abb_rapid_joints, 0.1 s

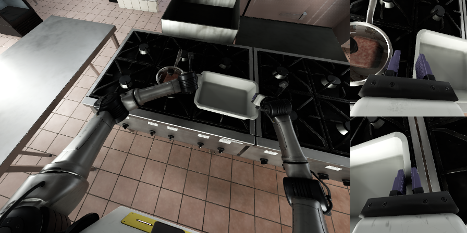R joints 41 37 -35 81 -148 53 30, 706 -343 136, 77 5 -64, -3 -99 -10, 16. L joints 64 18 -69 87 -161 73 65, 686 41 214, 79 -5 -62, -2 -100 5, 38. Torso joints 485. Base. Camera 218 15 697, 40 11 -91, 26 -97 0
T_ROB_R: MoveAbsJ [40.7,36.8,-34.5,80.6,-147.8,52.5,29.6], vmax, fine, tool0;
T_ROB_R: g_MoveTo 15.9;
T_ROB_L: MoveAbsJ [64.0,17.8,-69.1,86.7,-160.5,72.8,65.3], vmax, fine, tool0;
T_ROB_L: g_MoveTo 38.2;
Set_torso [485.3];
Set_base [0.0,0.0,0.0];

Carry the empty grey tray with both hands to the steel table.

T_ROB_R: MoveAbsJ [40.7,36.7,-34.6,80.6,-148.0,52.5,29.6], vmax, fine, tool0;
T_ROB_R: g_MoveTo 13.0;
T_ROB_L: MoveAbsJ [65.9,14.4,-73.7,82.3,-159.1,70.7,69.3], vmax, fine, tool0;
Set_torso [486.2];
